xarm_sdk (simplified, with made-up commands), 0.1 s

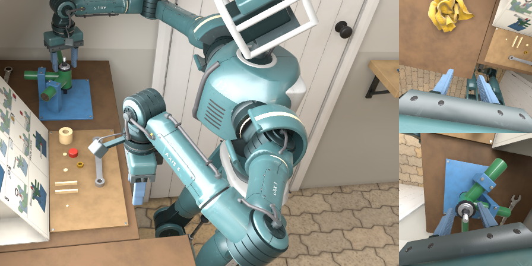R 484 -409 133, -1 0 -100, 92 39 -1, 53. L 355 280 294, 0 0 -100, 1 -100 0, 56. Base. Camera 496 950 1040, -27 -72 -64, -96 22 16
right.set_servo_cartesian([483.9, -408.8, 132.6, -179.6, 0.0, 112.9])
right.set_gripper_position(412)
left.set_servo_cartesian([355.4, 280.1, 293.7, 179.8, -0.2, 0.5])
left.set_gripper_position(429)
base.move(0.0, 0.0, 0.0)

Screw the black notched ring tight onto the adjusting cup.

right.set_servo_cartesian([483.9, -408.9, 132.6, -179.7, -0.2, 136.4])
right.set_gripper_position(103)
left.set_servo_cartesian([355.4, 280.1, 293.6, 179.8, -0.2, 0.5])
base.move(-0.1, -0.1, 0.0)
